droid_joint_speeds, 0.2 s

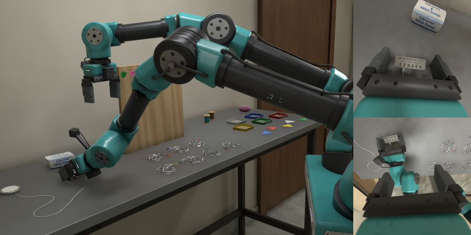R joints -13 60 39 160 -86 38, 779 -39 252, 0 0 -100, -39 -92 0, 94. L joints -12 66 79 5 -19 154, 857 28 26, 80 -34 -50, -39 -92 0, 94. Camera 225 1024 435, 28 -94 -22, -96 -27 -4

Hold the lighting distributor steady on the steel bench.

[0.00, 0.00, 0.00, 0.00, 0.00, 0.00, 0.00, 0.00, 0.01, -0.01, -0.01, 0.00, 0.00, 0.00]
